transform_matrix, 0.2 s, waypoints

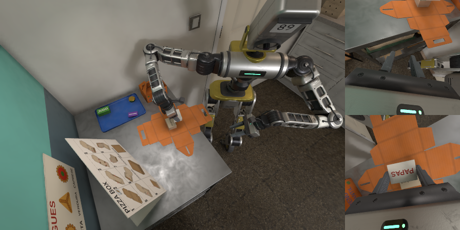R 215 -362 933, -17 32 -93, 92 39 -3, 68. L 293 -40 926, 2 -72 -69, -100 -2 0, 40. Base. Camera 723 -297 1696, -55 -9 -83, -11 99 -4
right matrix: -0.351 0.921 -0.170 0.215 0.864 0.388 0.321 -0.362 0.361 -0.034 -0.932 0.933; gripper: 0.068
left matrix: 0.015 -1.000 0.018 0.293 -0.693 -0.024 -0.721 -0.040 0.721 -0.001 -0.693 0.926; gripper: 0.040
base: 0.000 0.000 0.000

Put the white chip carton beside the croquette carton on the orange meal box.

right matrix: -0.414 0.892 -0.182 0.214 0.824 0.453 0.340 -0.347 0.386 -0.009 -0.923 0.918; gripper: 0.064
left matrix: 0.015 -1.000 0.018 0.293 -0.692 -0.023 -0.721 -0.040 0.721 -0.002 -0.693 0.926
